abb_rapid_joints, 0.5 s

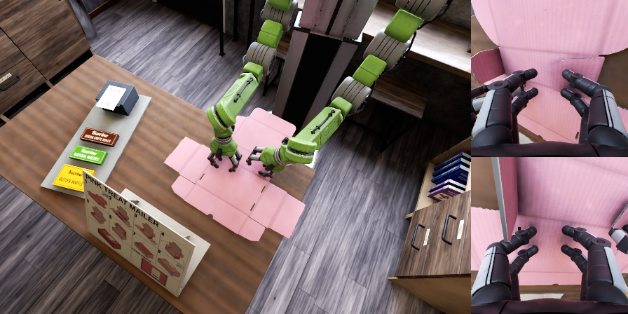R joints 8 -10 56 54 44 -114 -58, 536 -231 23, 14 9 -99, 1 100 9, 39, tips 18 -27 146, 18 28 147, -18 28 147, -18 -28 147. L joints -24 16 26 58 65 -116 -38, 503 -110 36, -11 -44 -89, 21 87 -45, 38, tips 18 27 146, 18 -27 147, -18 -27 147, -18 28 147. Torso joints 698. Base. Camera 920 -90 880, -44 -12 -89, -31 95 3
T_ROB_R: MoveAbsJ [7.6,-9.6,55.9,54.5,43.9,-114.1,-58.4], vmax, fine, tool0;
T_ROB_R: g_MoveTo 39.1;
T_ROB_R: Set_thumb [18.3,-27.2,146.2];
T_ROB_R: Set_index [18.4,27.9,146.9];
T_ROB_R: Set_middle [-18.4,27.8,146.9];
T_ROB_R: Set_ring [-18.4,-27.9,146.9];
T_ROB_L: MoveAbsJ [-23.7,16.2,25.8,58.1,65.3,-116.1,-37.6], vmax, fine, tool0;
T_ROB_L: g_MoveTo 38.3;
T_ROB_L: Set_thumb [18.3,26.9,146.4];
T_ROB_L: Set_index [18.4,-27.4,146.9];
T_ROB_L: Set_middle [-18.4,-27.4,146.9];
T_ROB_L: Set_ring [-18.4,27.9,146.5];
Set_torso [697.9];
Set_base [0.0,0.0,0.0];

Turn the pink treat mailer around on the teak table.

T_ROB_R: MoveAbsJ [8.4,-9.4,54.2,54.3,44.4,-111.9,-60.4], vmax, fine, tool0;
T_ROB_R: g_MoveTo 47.4;
T_ROB_R: Set_thumb [17.6,-35.5,148.8];
T_ROB_R: Set_index [18.4,28.1,147.0];
T_ROB_R: Set_middle [-18.4,28.1,147.0];
T_ROB_R: Set_ring [-18.4,-27.8,146.9];
T_ROB_L: MoveAbsJ [-15.5,12.8,36.5,61.4,80.4,-137.3,-26.5], vmax, fine, tool0;
T_ROB_L: g_MoveTo 39.6;
T_ROB_L: Set_thumb [18.2,28.1,146.7];
T_ROB_L: Set_index [18.4,-27.6,146.9];
T_ROB_L: Set_middle [-18.4,-27.7,146.9];
T_ROB_L: Set_ring [-18.4,27.5,146.3];
Set_torso [696.1];
